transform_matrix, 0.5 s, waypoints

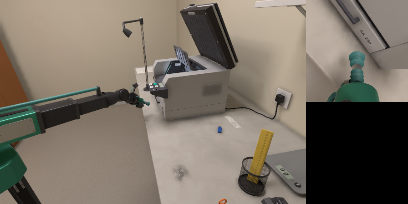R 227 859 80, 32 76 -56, 75 16 64, 40. Camera 824 156 570, -55 69 -46, 80 59 -8
matrix: -0.585 0.748 0.315 0.227 0.623 0.165 0.765 0.859 0.520 0.644 -0.562 0.080; gripper: 0.040

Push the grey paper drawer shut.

done
